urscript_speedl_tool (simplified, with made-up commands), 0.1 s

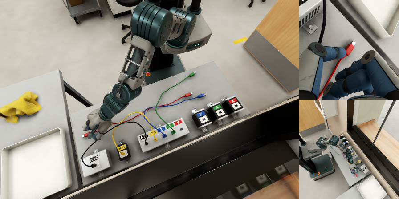R -307 664 117, -64 72 -27, -39 0 92, 23, tips 0 -22 157, -17 0 122, 0 20 158, 23 0 93. Base. Camera 717, -4 92 38, 100 4 0

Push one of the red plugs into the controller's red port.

speedl(in_tool([0.003, 0.004, 0.053, -0.03, 0.00, 0.04]), a=5)
rq_move(219)
set_thumb([0.000, 0.000, 0.000])
set_index([0.000, 0.000, 0.000])
set_middle([0.000, 0.000, 0.000])
set_ring([0.000, 0.000, 0.000])
set_base([0.000, 0.000, 0.00])
